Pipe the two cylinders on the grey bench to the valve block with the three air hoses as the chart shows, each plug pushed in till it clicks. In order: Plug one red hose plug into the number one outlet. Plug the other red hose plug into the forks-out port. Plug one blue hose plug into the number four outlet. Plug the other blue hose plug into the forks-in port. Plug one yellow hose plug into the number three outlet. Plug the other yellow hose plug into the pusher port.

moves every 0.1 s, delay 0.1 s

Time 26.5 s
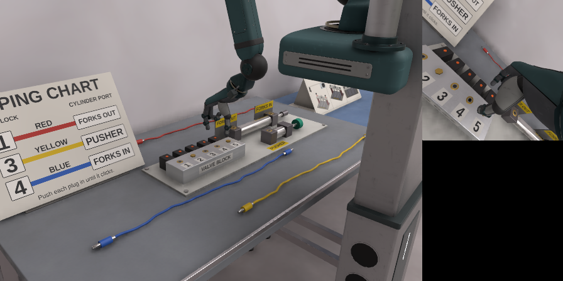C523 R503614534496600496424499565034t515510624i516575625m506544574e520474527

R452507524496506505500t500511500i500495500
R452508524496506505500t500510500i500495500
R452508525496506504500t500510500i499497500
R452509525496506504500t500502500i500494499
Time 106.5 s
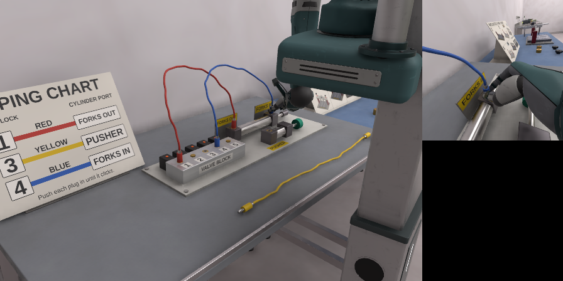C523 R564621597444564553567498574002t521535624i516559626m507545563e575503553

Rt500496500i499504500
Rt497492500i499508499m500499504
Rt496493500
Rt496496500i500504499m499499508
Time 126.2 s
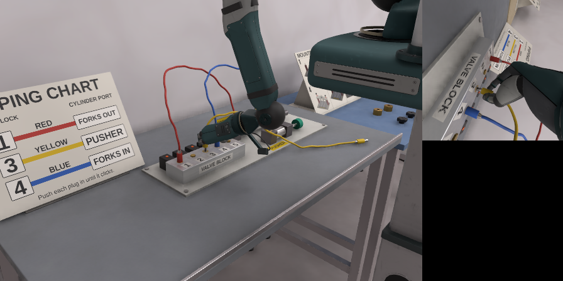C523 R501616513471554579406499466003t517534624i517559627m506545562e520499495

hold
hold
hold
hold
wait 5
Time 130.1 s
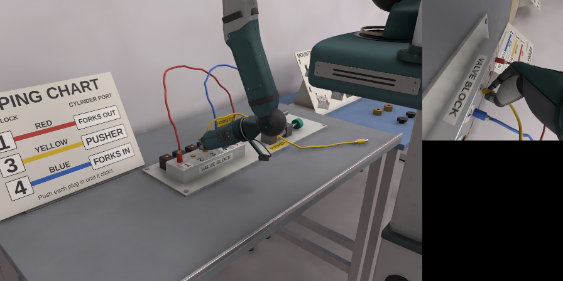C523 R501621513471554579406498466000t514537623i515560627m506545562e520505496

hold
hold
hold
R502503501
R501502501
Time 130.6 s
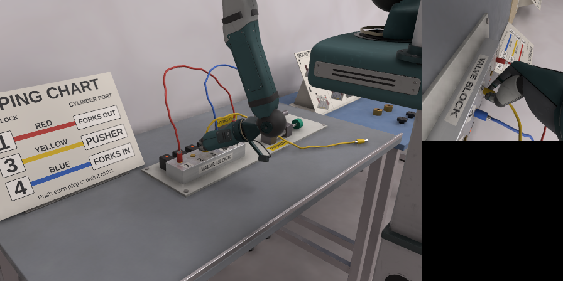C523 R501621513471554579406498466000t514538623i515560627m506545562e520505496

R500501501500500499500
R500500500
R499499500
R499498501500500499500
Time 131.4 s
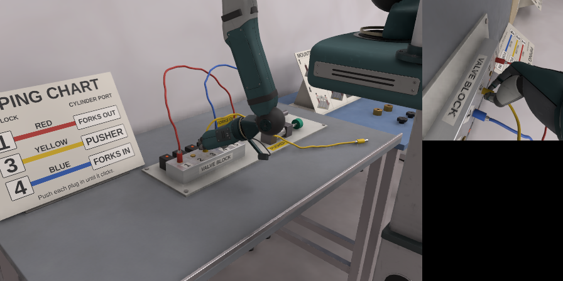C523 R501620513471555579406499466001t515536624i516560627m506545562e520503495

Rt504536481i508459476
R500500500
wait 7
Rt504534483i508461478
Rt501518493i503480492
Rt500499500i500501500
Rt500498500i500502500
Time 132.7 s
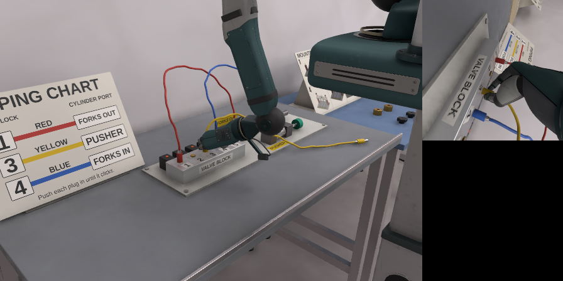C523 R501620513471555579406499466002t515536624i515559626m506545562e520503495

Rt500496500i500504500
Rt500492500i500508499m500499503
Rt500491500m500500504
Rt500495500i499504499m500499508
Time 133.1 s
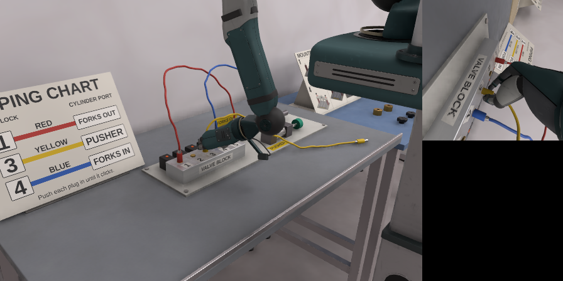C523 R501620513471554579406499466013t515528624i516567626m506545564e520503495

Rt500499500m500499504
Ri500498500m500500503
Rm500499504
hold
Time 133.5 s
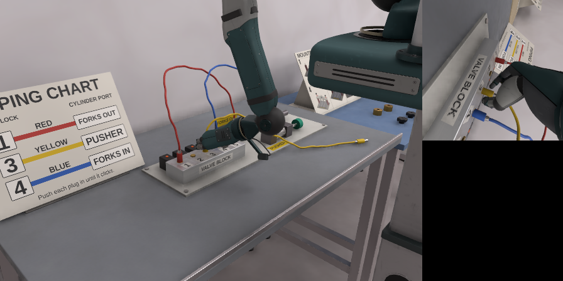C523 R501620513471554579406499466014t515527624i515568626m506544569e520503495

Rm500499504
hold
R502497495500499500500m500501502
R505491488500498500500
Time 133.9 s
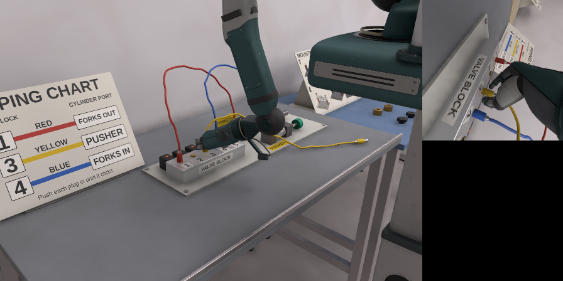C523 R501620512470555578406499465013t515527624i515567626m507543573e520503495

R512483482500497500500
R520476479
R533479486498501500500
R545489497496507499500
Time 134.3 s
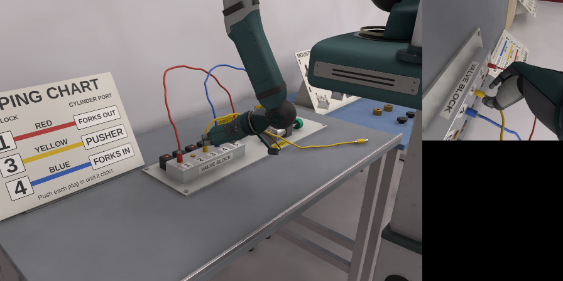C523 R509612505469556577407499463013t515527624i515567626m507544574e519498493

R553498507495512499500
R555502512495514499500
R555503513496516499500
R554503514496518499500
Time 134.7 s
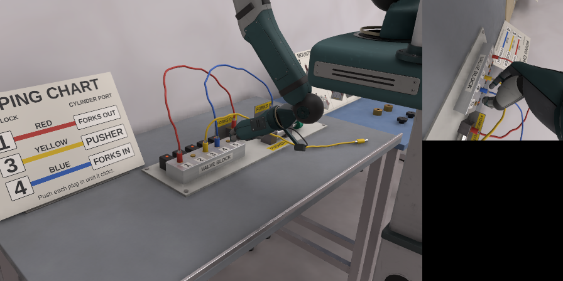C523 R532612508485561577402498482013t515527624i515566626m507544574e526504505

R552504515496519500500
R549504516496519500500
R546504516496519500500
R544504516496520500500
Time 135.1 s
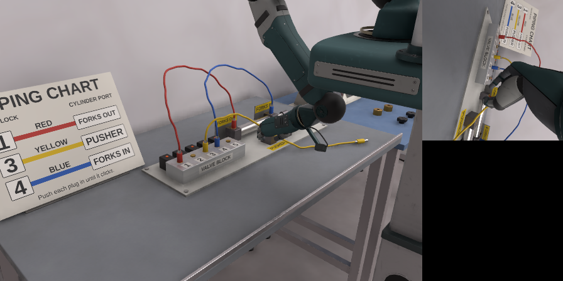C523 R554614515507567574401498512013t515527624i515566626m507544574e540510520

R542504515497520500500
R541504516497519500500
R539505517497519501500
R538505517497520501500
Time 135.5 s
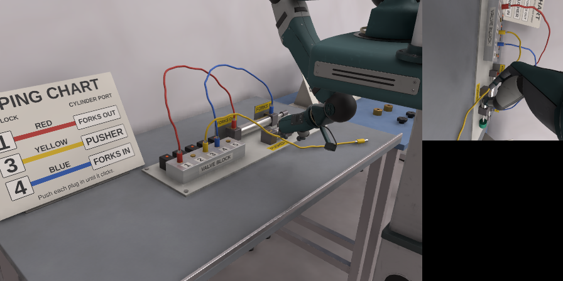C523 R571616521526570566408498538013t515527624i515566626m507544574e558512532

R538505518497520501500
R539505519497520501500
R539505520497519502500
R540505522497519502500
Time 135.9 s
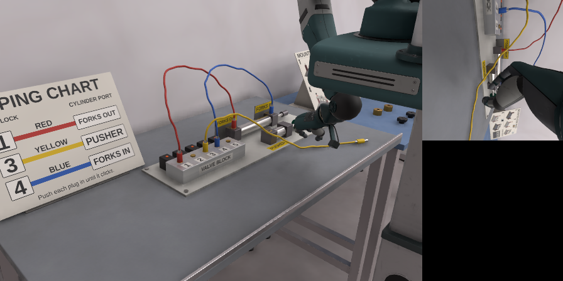C523 R587618528541574554422498562013t515527624i515566626m507544574e578509539

R541505524497519502500
R543506525496519502500
R545506528496519503500
R547506531497519503500
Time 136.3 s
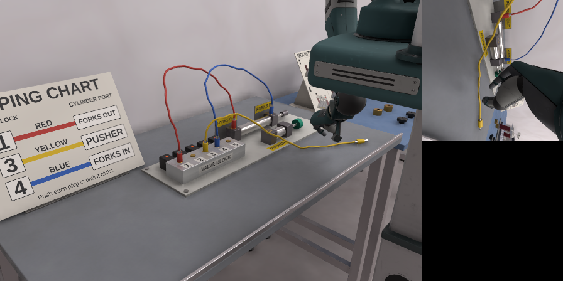C523 R603621537550577539439499579013t515527624i515566626m507544574e598501541

R547506531497517503500
R544506531497515503500
R539504528498513503500
R533503525498510503500
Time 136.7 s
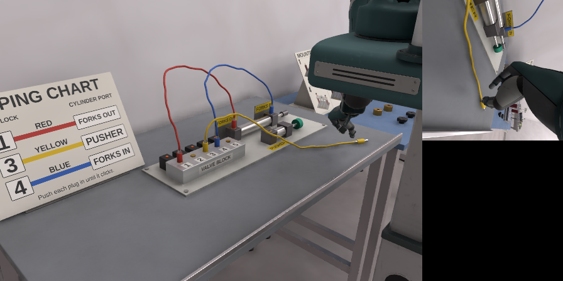C523 R621623550553581525457500590013t515527624i515566626m507544574e614494538

R526502520498507502500
R520502516499505501500
R513501510500504501500
hold
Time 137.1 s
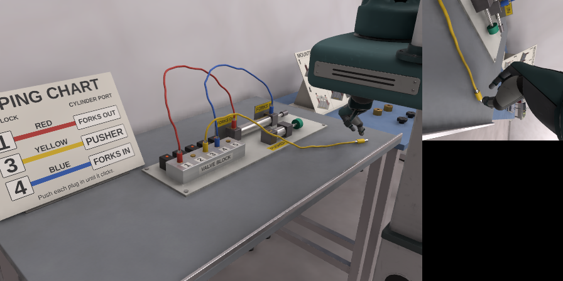C523 R629624556553583519465500594013t515527624i515566626m507544574e619492536

R501500501
hold
hold
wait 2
R504506502499501500500
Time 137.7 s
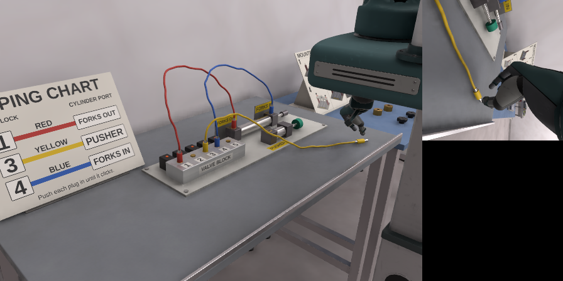C523 R630624556553583519466500594013t515527624i515566626m507544574e620492536

R507513504
R507519505
R505521503500501500500
R503519501
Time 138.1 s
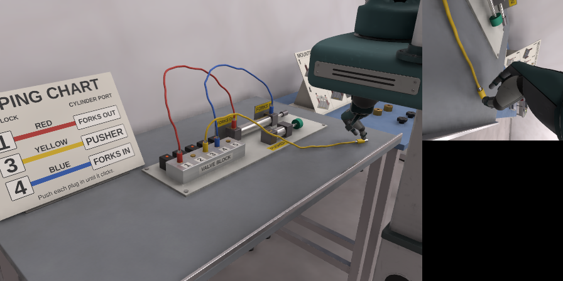C523 R632631558553583518467501594013t515527624i515566626m507544574e621498537

R501513500
R500507500
hold
hold
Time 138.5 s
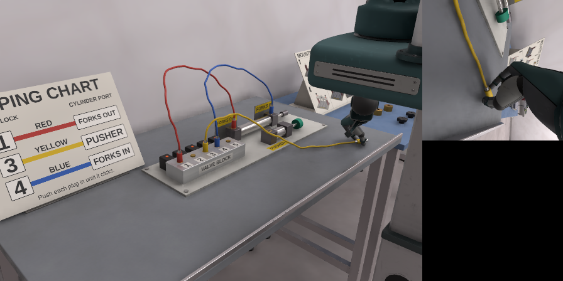C523 R633635558553583518467501594013t515527624i515566625m507544574e622502537

Rt500504500i500495500
hold
Ri500495500
Rt500503501i501493500
Rt500503500i501493499
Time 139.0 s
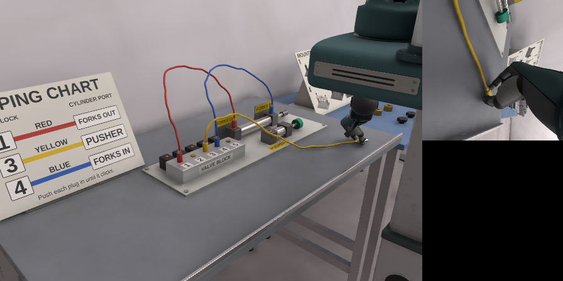C523 R632634558553583518467500594008t515530624i515564626m507544574e621502537

Rt500504500i501492499
Rt500505500i501491499
Rt500501500i501496499
Rt501506498i502491497m500500499
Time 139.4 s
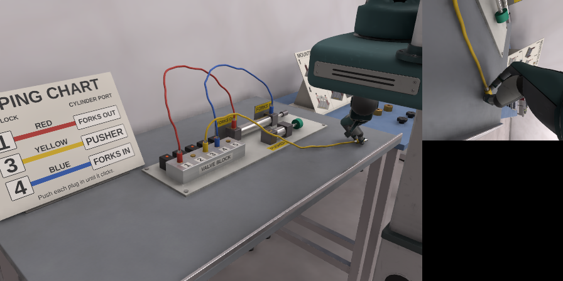C523 R632634558553583518467500594005t515533625i515561627m507544574e621501537

Rt501512496i503485494m500500497
Rt501515495i503482494
Ri503483494m500500497
Ri503483494m500500497
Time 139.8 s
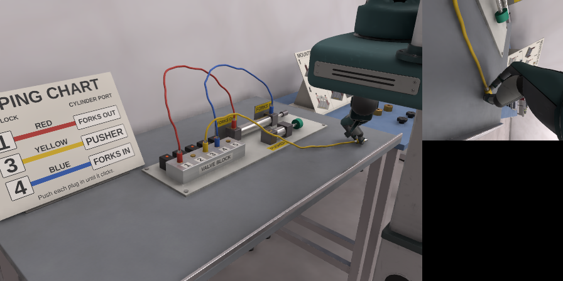C523 R632634559553583518467500594003t515534624i516559626m507544572e621501537

Rm500500497
Rm500500497
R499501498t502518494i504480492m500500497
R494497496500500502500t503527488i506471486m500500497
R489491494501501503500t504529487i506469485m500500497
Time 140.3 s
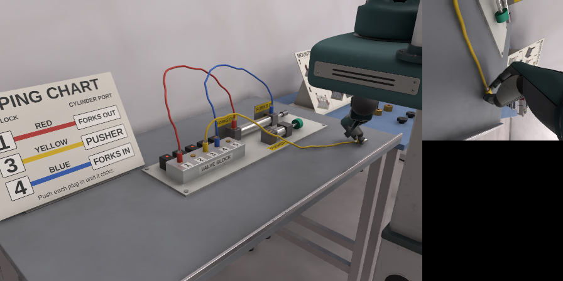C523 R632634558552583518467500595002t515534624i517559626m507544567e621501537

R485487495503503506500t504530486i505469484m500500497
R483486495505506510500t503523491i504475489m500500497
R481486496506509513500t502515495i503482494m500500497
R479486498507509514500t502513496i502484495m500501498
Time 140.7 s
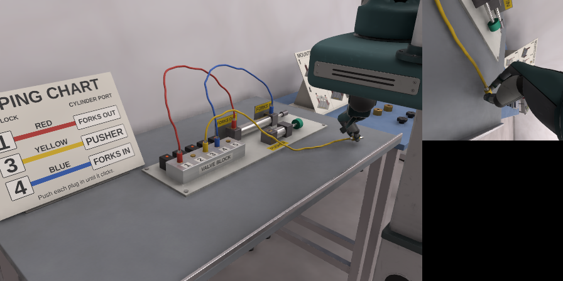C523 R625629556543588520475491596002t515534624i517559626m507544563e617497538

R478486499507509515500i501484494
R477487499507509515500t502515495i503482493
R476488499507508516500t502514495i503484494
R476489499507508516500t502516495i503483494
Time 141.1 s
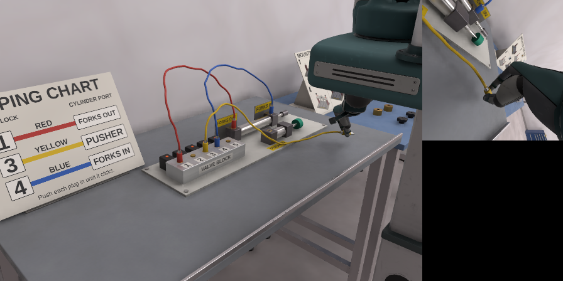C523 R616624555528593523489479597004t515533624i516558626m507545562e612495539

R476489499506508516500t503520493i503481492
R476489500506507516500t504523491i504478490
R476490501506507517500t503521492i504479491
R476490501506507517500t503517494i503484494
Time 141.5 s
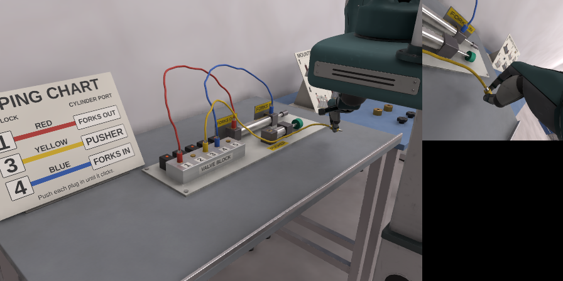C523 R606619555509595530506470595003t515533624i516558626m507545562e606494539

R475490501505506517500t503519493i504481492
R475491501505506517500t503516495i502484494
R475492501505506518500t503515495i501485494
R475492501504505518500t503516495i500484494
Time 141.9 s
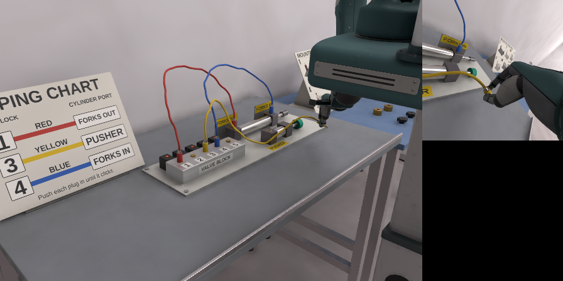C523 R595615556489592537522467592003t515533624i518558626m507545562e599494540

R475492501504505518500t503515495i500485494
R475493501503504518500
R475494500503504518500t503517495i502484494
R475494501503504519500t503515495i502485495
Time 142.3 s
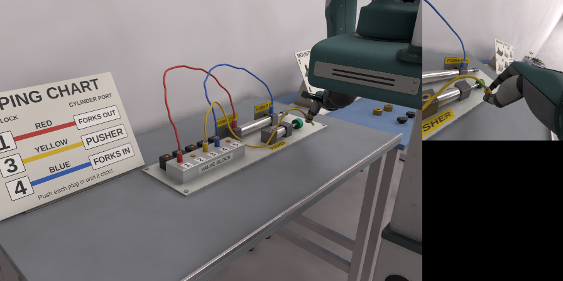C523 R584612557468585542537470588004t515533624i516558626m507545562e591495540

R475495501502504519500
R474495502502503519500
R474496502501502519500
R474497501501502519500t503516495i503483494
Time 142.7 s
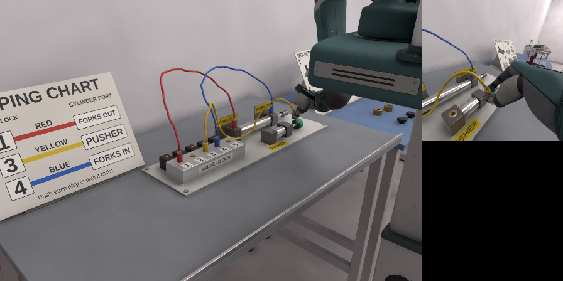C523 R573609557449572547548479585003t516534624i516559626m507545562e583497540

R476498500500502517500t502514495i503484494
R478499500500501516500t502516495i503483494
R479501500500500514500t502514495i503485494
R481503500499499511500
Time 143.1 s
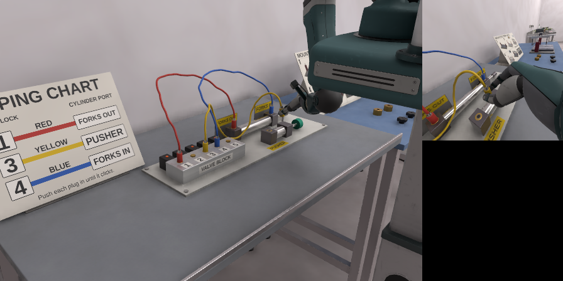C523 R563608558434558548554491584003t517534624i516559626m507545562e576501538

R484506499499498506500t501515495
R488507498500498503500
R494506497500498501500
R498502499
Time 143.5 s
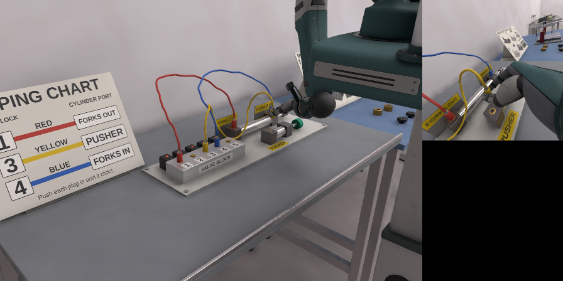C523 R557611557429553546552496585004t517533624i517559626m507545562e572504538

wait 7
R500500500500500500500
hold
hold
R499504498501500500500
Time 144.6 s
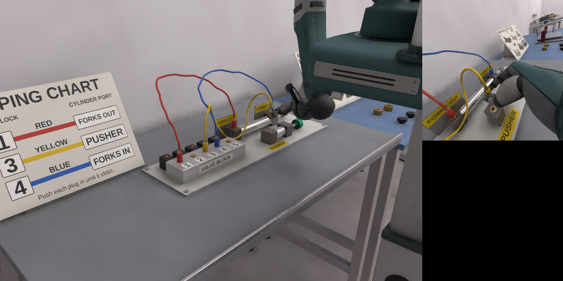C523 R557611557429553546552496585004t517533624i517559626m507545562e572504538

R498508497501499500500
R498511496501499500500
R498511496501499500500
R499510498
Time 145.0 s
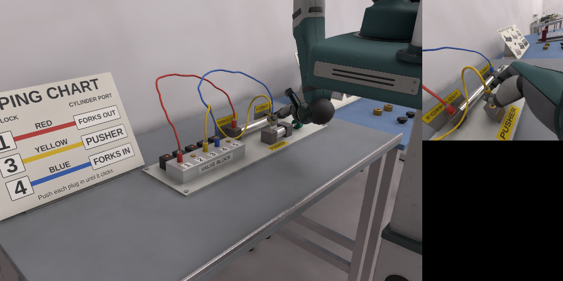C523 R556615555428552546551495586004t517533624i517559626m507545562e571509537

R499509499
R500506500
hold
hold
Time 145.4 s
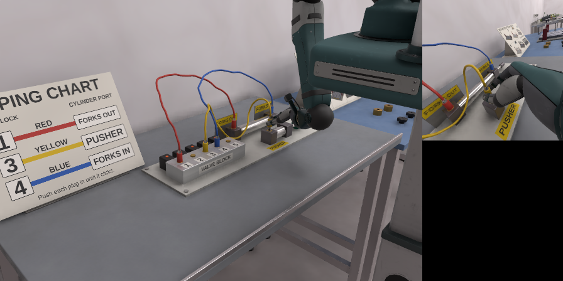C523 R556617555428552546551495586004t517533624i517559626m507545562e571511537

hold
hold
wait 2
R500501500t502518494i502482493
R500503500t502519494i502481493
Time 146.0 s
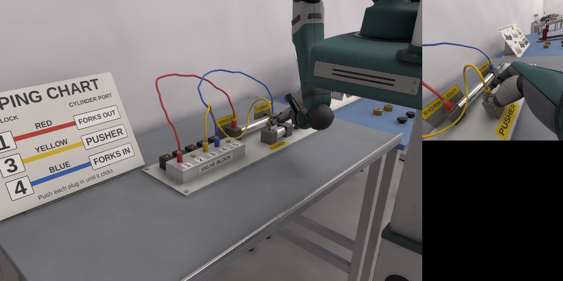C523 R556617555428552546551495586004t517533624i516558626m507545562e571511537

R500504499
R500505499t501520493i504479492
R499505499t501523491i505475489
R499506499t501526488i505471486
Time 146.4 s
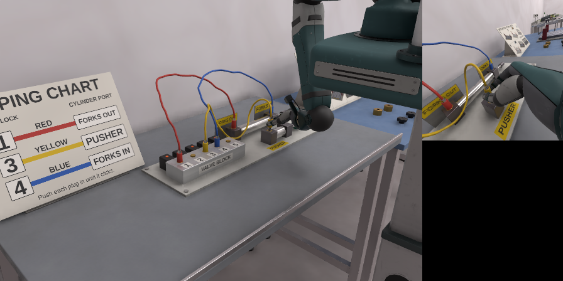C523 R556618555428552546551495586003t518535624i518559626m507545562e571513537

R499506499t501530486i504467483
R500506499500500500500t503533484i507464481
R500506499t503536481i508461477
R499507499
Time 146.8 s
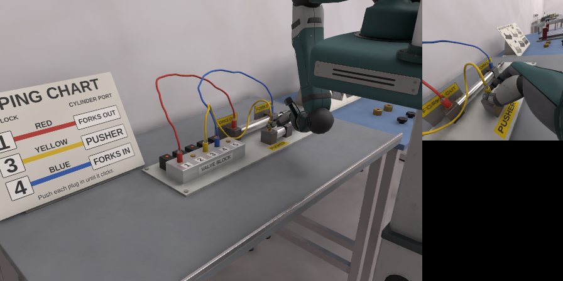C523 R556619555428552546551494586002t518535624i516559626m507545562e571514537

R499508498
R499509498
R499510498
R499510498
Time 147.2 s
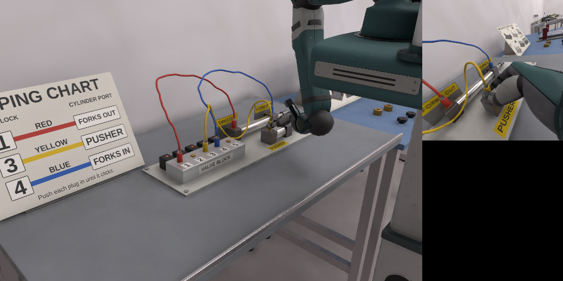C523 R556620555428551547551494586001t521536623i516559626m507545562e571516537

R499510498
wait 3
R498508498
hold
R498509498
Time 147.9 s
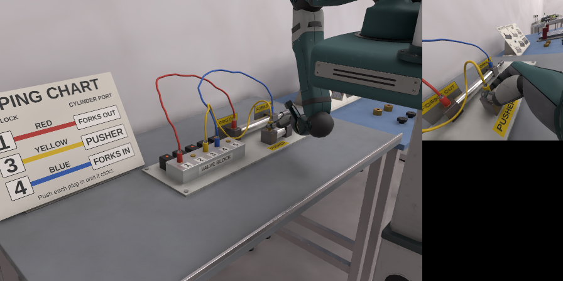C523 R556621555428551547551494586000t524537623i516559626m507545562e571517536

hold
hold
R497508499
hold
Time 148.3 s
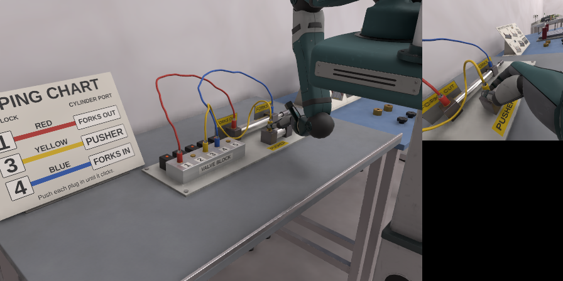C523 R556622554428551547551494586000t525538623i516559626m507545562e571517536

hold
R497506500
R497504500
R498503501
R498502502
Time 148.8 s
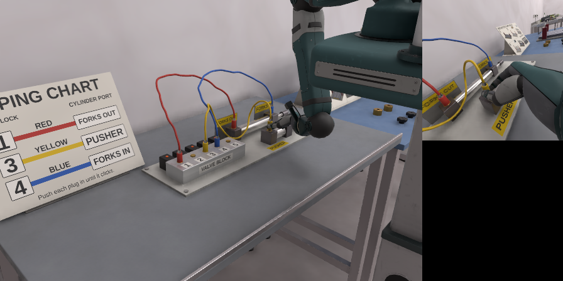C523 R556621554428552547551494586000t524537623i516559626m507545562e571517536

R498501502
R498500502
R498500502
hold
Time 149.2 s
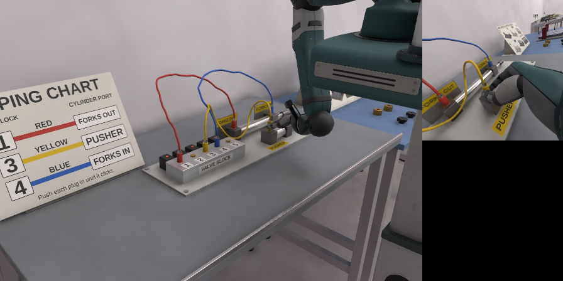C523 R556621555428552546551494586000t523537623i516559626m507545562e571516537

hold
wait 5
R500500500500500500500
hold
hold
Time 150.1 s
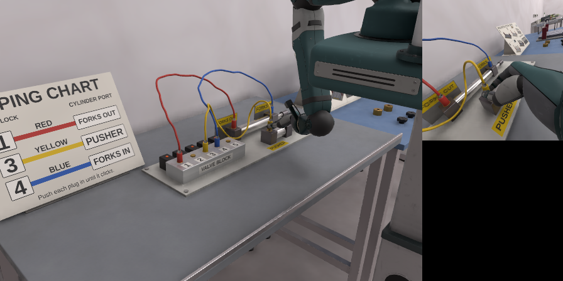C523 R556621554428552546551494586000t523537623i516559626m507545562e571516537

hold
R500500500500500500500t499534482i508462478
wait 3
Rt499525489i506472487
Rt499508497i501491497
Rt500499500i500501500
Rt500497500i500503500
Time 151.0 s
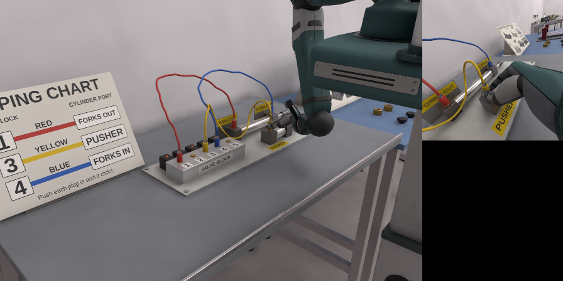C523 R556621554428552546551494586002t524535623i515560626m507545562e571516537

Rt499495500i499505500m500500501
Rt495492500i500507499m500500502
Rt493492500m500498507
Rt494496501i500503500m500499505
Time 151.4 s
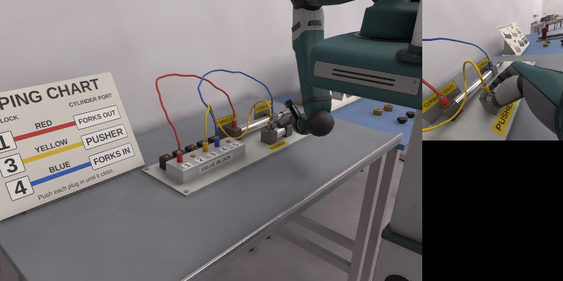C523 R556621554428552546551494586013t520528624i515566625m507545565e571516537

Rt496499501m499499507
Ri500499500m499500505
Rm500500505
Rm500500502
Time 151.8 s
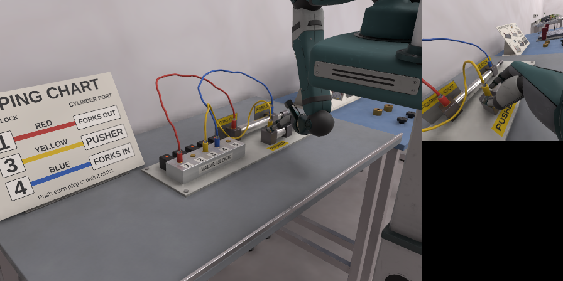C523 R556621554428552546551494586014t516527625i515567626m506543571e571516537

Rt499500500m500500502
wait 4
R499500500
hold
R499500500
hold
hold
R499499501498500499500
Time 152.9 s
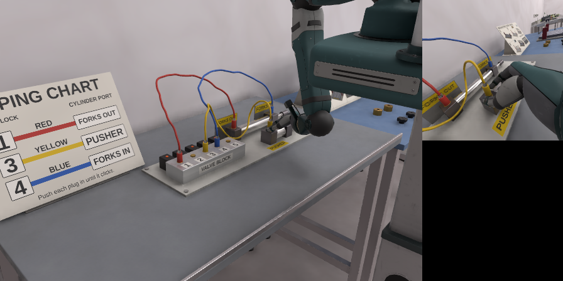C523 R556621554428552546551494586013t515527625i515567625m506543574e571516537

R498498503497499498500
R498497503497499497500
R499497502496499497500
R500497501496499497500
